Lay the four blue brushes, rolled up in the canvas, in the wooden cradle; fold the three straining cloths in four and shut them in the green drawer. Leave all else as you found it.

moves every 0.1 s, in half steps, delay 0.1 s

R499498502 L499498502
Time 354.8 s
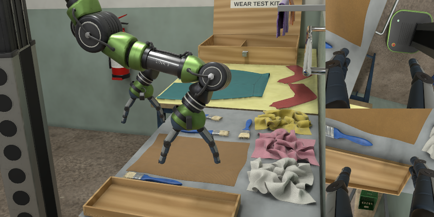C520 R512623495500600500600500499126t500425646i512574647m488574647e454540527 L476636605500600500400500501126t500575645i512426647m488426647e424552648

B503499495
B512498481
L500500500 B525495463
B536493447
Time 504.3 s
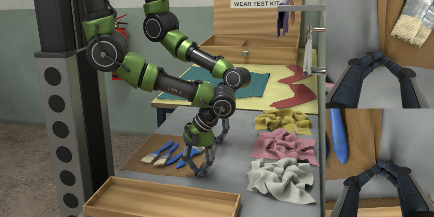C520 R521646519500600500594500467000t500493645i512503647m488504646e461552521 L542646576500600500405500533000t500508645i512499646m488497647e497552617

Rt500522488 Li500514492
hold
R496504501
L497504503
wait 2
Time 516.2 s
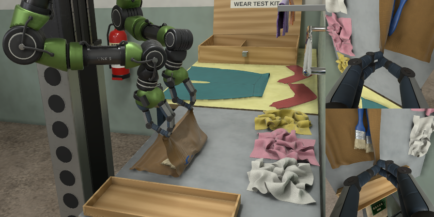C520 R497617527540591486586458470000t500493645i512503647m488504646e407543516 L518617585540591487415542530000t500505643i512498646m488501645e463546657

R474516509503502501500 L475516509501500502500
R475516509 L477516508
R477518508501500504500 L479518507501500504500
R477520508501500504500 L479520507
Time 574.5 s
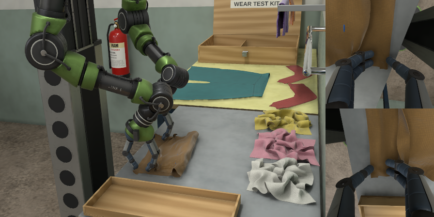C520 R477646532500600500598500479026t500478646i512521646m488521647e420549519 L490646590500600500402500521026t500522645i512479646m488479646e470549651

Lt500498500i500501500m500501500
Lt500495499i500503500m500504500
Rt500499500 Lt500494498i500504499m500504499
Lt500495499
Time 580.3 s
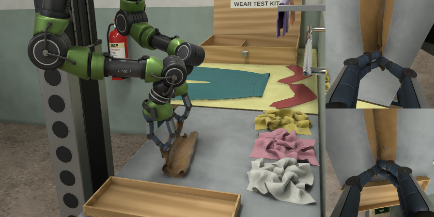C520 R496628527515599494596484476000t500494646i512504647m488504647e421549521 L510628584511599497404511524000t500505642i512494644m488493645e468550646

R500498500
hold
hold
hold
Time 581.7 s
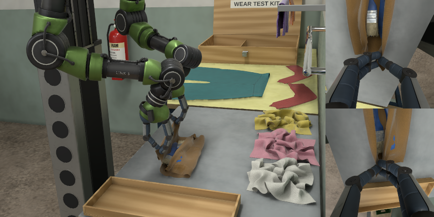C520 R492631528511599496596488476000t500494646i512504647m488504647e420549521 L506631585509600497403510524000t500505642i512494644m488493645e468549648

R467518509503500508500 L468520511
R467518509503500508500 L468520511500500506500
R468520511505500507500 L468520511
R470520511505502507500 L468522511502502506500
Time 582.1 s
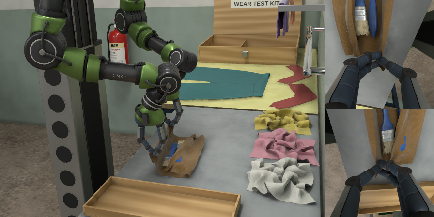C520 R487634530507600497597492476000t500494646i512504647m488504647e419549520 L500634587507600498403507524000t500505642i512494644m488493645e467549650

R470522511503502508500 L468522511
R470524511502502506500 L470522511501502504500
R470524511 L470522511501502504500
R472524510501502504500 L472524510502502506500
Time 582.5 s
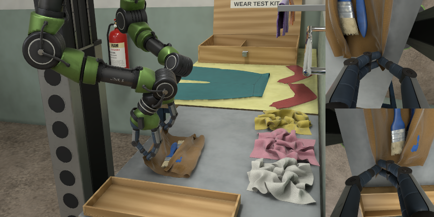C520 R482637531504600499597496475000t500494646i512504647m488504647e418548520 L496637589504600499403505525000t500505642i512494644m488493645e468548652

R469524509501502504500 L470524512
R469522509502502506500 L470522512502500506500
R468520511 L469520513
R466516512501502504500 L470516512499502504500
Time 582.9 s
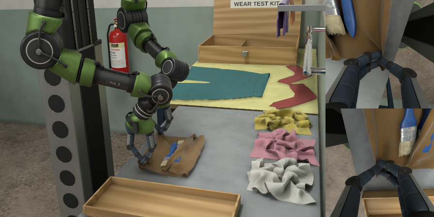C520 R477641533501600499597498474000t500494646i512504647m488504647e417548519 L491641590502600500403502526000t500505642i512494644m488493645e469548653

R464514512 L470514512499504503500
R464510512501504502500 L472510512
R463506515 L475508513500504500500
R463504515502504499500 L474504511500504500500
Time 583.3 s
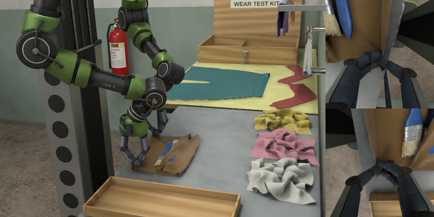C520 R472643535500600500596500473000t500494646i512504647m488504647e415547517 L486643592500600500404501528000t500505642i512494644m488493645e469548656

R463502515500504500500 L476502510500504500500
R463500515500504500500 L474500511501504502500
R465500514500504500500 L475500513500504500500
R463500515502504499500 L475500513500504500500
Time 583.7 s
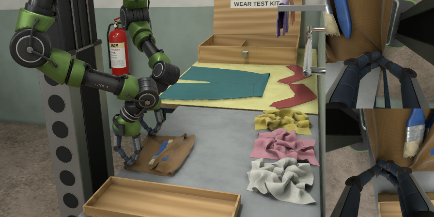C520 R466643537500600500596500471000t500494646i512504647m488504647e411545513 L482644594500600500404500530000t500505642i512494644m488493645e471547658

R465500514502504499500 L475502513500504500500
R465500514500504500500 L478502510500504500500
R469500513500504500500 L480500509501504502500
R476500510 L484500508
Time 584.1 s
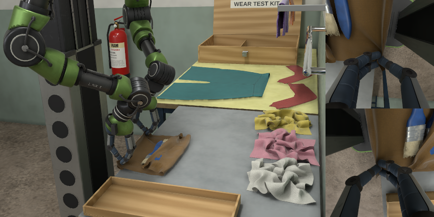C520 R461644540500600500595500468000t500494646i512504647m488504647e409543509 L479644596501600500405501532000t500505642i512494644m488493645e472546662

R481500507 L487500506
R489500504 L491500505500502500500
hold
hold
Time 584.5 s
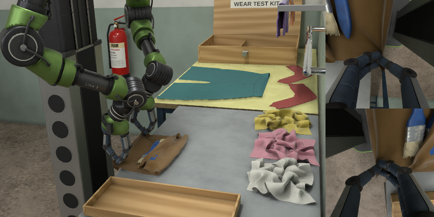C520 R458644541500600500595500468000t500494646i512504647m488504647e408542505 L477644597500600500406500533000t500505642i512494644m488493645e474546663

L500500500
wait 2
R498500501t500520489i500485492m500486493 Lt500490495i500509496m500510496
Rt500504495i500499497m500500497 L498500501t500502500i500497500m500498500
Rt500487499i500515500m500515500 Lt500516503i500485502m500485502
R496500501t500481500i500520500m500520500 L496500501t500522504i500480502m500481502
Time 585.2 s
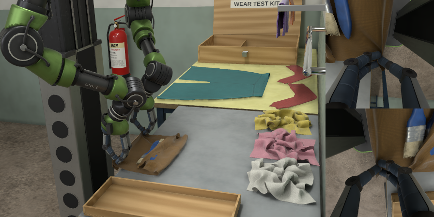C520 R457644541500600500595500468000t500494645i512505647m488504646e408542504 L476644597500600500406500533000t500506642i512494644m488493645e474546663

R496500501t500479502i500521501m500521501 L496500501t500519503m500483502
R494500502t500488501i500512500m500512500 L494498502t500509501m500491500
R494500502t500495500i500505500m500505500 L494498502m500497500
R494500502t500499500 L494500502
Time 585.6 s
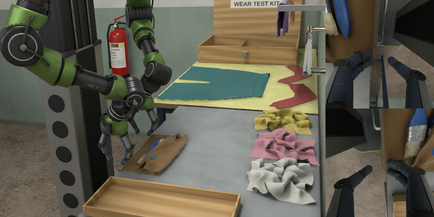C520 R457644541500600500595500468034t500474646i512525647m488525646e408542504 L476644597500600500406500533034t500527645i512475646m488475647e475545663

R494500502 L494500502
R494498502 L494500502
R494498502 L494498502
R496496501
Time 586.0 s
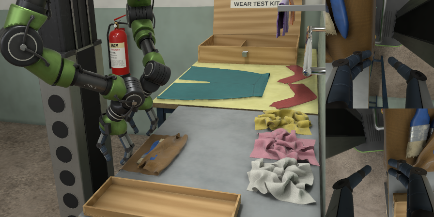C520 R456644541500600500595500468036t500473645i512526647m488526646e408542502 L475644597500600500406500533036t500527645i512474646m488474647e475545664

R496494501 L498494501
R498488501 L498488501
R500480500 L500478500
R502470499 L502470499
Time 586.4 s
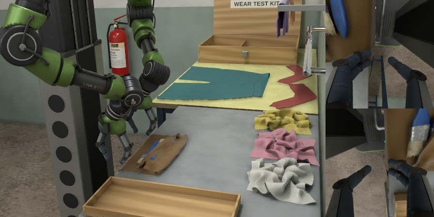C520 R455643541500600500595500468036t500473645i512526647m488526646e408541501 L474643597500600500406500533036t500527645i512474646m488474647e476545665

R506466500500502500500 L504466499
R508464497 L506464500
R509466497 L508466497
R508470497 L508470497
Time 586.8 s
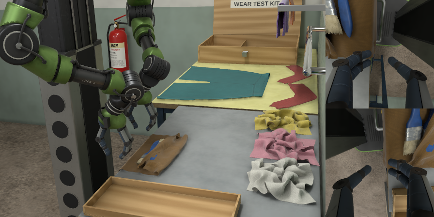C520 R456638541500600500594500467036t500473645i512526647m488526646e406540501 L475638597500600500406500533036t500527645i512474646m488474647e475544666

R506480498 L508480497
L504490499
hold
hold
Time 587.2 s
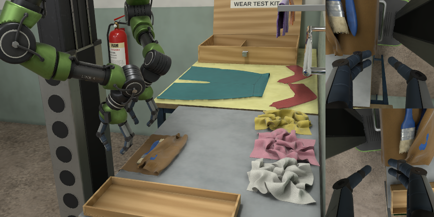C520 R457634541500600500594500467036t500473645i512526647m488526646e404540502 L476634597500600500406500533036t500527645i512474646m488474647e473544667

hold
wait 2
R503500501
hold
hold
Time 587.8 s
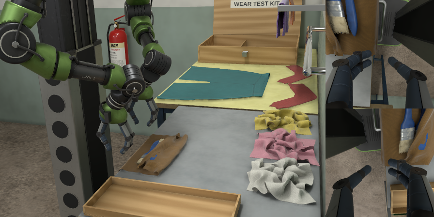C520 R457634541500600500594500467036t500473645i512526647m488526646e404540502 L476634597500600500406500533036t500527645i512474646m488474647e473544667

hold
R509502495t500503500i500497500m500497500 L513500495t500497500i500503500m500503500
R518502490t500504499i500497499m500498500 L529500492t500496499m500503499
R532504482t500503500i500497500m500498500 L550502485t500498500m500502500
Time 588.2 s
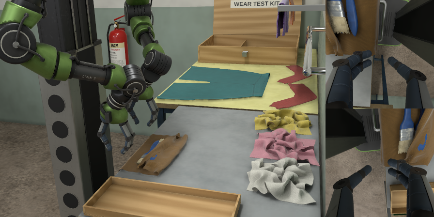C520 R458634541500600500594500467033t500474645i512525647m488525646e404540503 L477634597500600500406500533033t500525645i512475646m488475647e473544667

R541504479t500505499i500496499m500497499 L565504480t500496499i500503499m500504499
R549506477t500499500i500501500m500501500 L574504476t500501500i500499500m500499500
R553508475t500499500i500500501m500500501 L578504475t500501500i500500501m500500501
R552512473500498500500i500501501m500500501 L578508475t500501501i500500501m500499501
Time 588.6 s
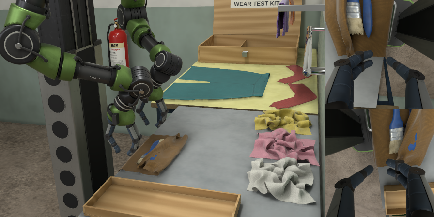C520 R464635538500600500594500467029t500477645i512523646m488523646e405542511 L486635594500600500406500533029t500523645i512477646m488477646e468546660

R551516476 L578512475
R545518478 L571518478
R538520481498500501500 L561522481
R531518485 L545520484
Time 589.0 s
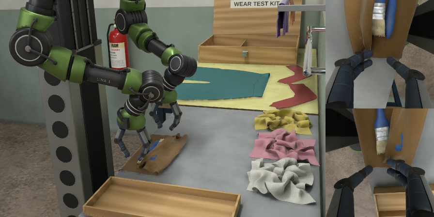C520 R472638534500600501595500467030t500476645i512523647m488523647e410545518 L498637590500600500406500533030t500524646i512477647m488477647e468549649

R521516488 L534518488
hold
R506506498
L502502499
